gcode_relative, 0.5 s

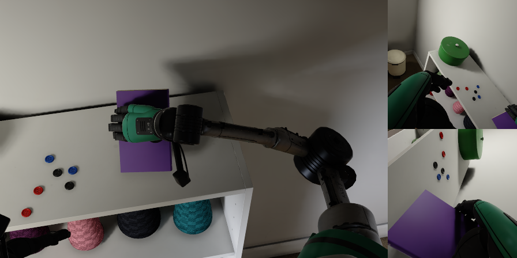R 546 -305 110, 32 -58 -75, 83 56 -8, 96, tips 16 -13 122, 22 111 121, 4 110 125, -12 110 120, -28 103 103. L 480 69 287, 13 -81 -57, -89 -35 29, 96, tips 15 12 123, 21 -106 124, 4 -106 125, -13 -107 122, -28 -104 102. Camera 33 301 1104, 34 -52 -78, -83 -56 1

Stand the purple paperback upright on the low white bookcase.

T1 G91 G1 X-12.8 Y-26.3 Z7.1 A-15.7 B-10.9 C-2.3 S93.1
T1 M100 (thumb) -0.4 -1.2 -0.1
T1 M100 (ring) 0.7 -1.4 0.6
